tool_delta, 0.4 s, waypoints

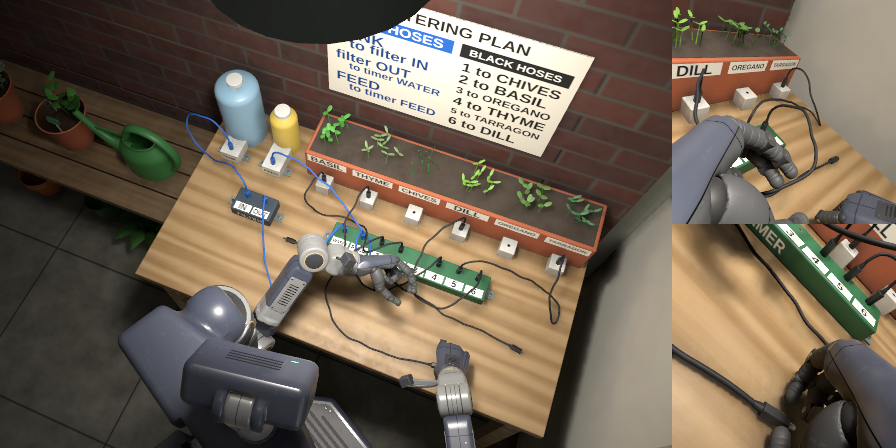R 231 1518 322, 0 100 0, 19 0 98, 10, tips 17 29 106, 18 65 108, 6 43 74, -10 40 66, -22 39 60. L 134 1350 451, 56 52 -65, -75 -2 -66, 29, tips 15 -25 124, 24 -69 125, 6 -69 125, -10 -40 66, -21 -39 59. Base. Camera 2372, -1 91 42, 100 2 0

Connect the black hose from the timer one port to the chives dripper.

R500499511500500500501t500499500i500499500m500500499r500500500l500500500 L500500500500500500501t500500500i500500500m500500500r500500499l500500500 B500500500
